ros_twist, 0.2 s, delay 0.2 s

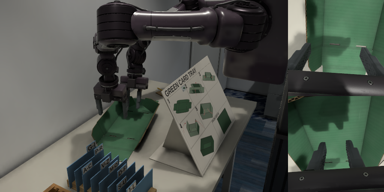R 501 26 72, -7 31 -95, -98 -19 1, 36. L 512 161 98, 2 -13 -99, -98 -20 0, 90. Base. Camera -30 957 614, 41 -81 -42, -89 -45 -1

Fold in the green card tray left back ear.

right_twist: {linear: {x: 0.000, y: 0.000, z: -0.063}, angular: {x: 0.00, y: 0.00, z: 0.00}}
right_gripper: {position: 0.000}
left_twist: {linear: {x: 0.040, y: 0.121, z: -0.027}, angular: {x: 0.22, y: 0.02, z: 0.00}}
left_gripper: {position: 0.090}
cmd_vel: {linear: {x: 0.000, y: 0.000}, angular: {z: 0.00}}
